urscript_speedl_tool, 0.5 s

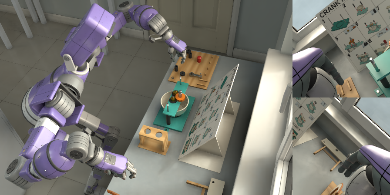R -180 1034 560, 0 100 0, 99 0 -11, 69, tips 15 5 124, 24 89 126, 6 89 126, -10 40 66. L 70 1097 1207, 2 100 0, -92 2 39, 16, tips 15 -26 124, 15 -69 126, 7 -44 74, -10 -40 66. Base. Camera 1287, -6 75 66, 100 8 0

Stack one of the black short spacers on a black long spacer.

speedl(in_tool([0.000, 0.000, 0.000, 0.00, 0.00, 0.00]), a=5) # right
rq_move(71) # right
set_thumb([0.000, 0.000, 0.000]) # right
set_index([0.000, 0.000, 0.000]) # right
set_middle([0.000, 0.000, 0.000]) # right
set_ring([0.000, 0.000, 0.000]) # right
speedl(in_tool([-0.198, 0.081, 0.087, -0.02, 0.00, -0.02]), a=5) # left
rq_move(213) # left
set_thumb([0.000, 0.000, 0.000]) # left
set_index([0.000, 0.000, 0.000]) # left
set_middle([0.000, 0.000, 0.000]) # left
set_ring([0.000, 0.000, 0.000]) # left
set_base([0.000, 0.000, 0.000])
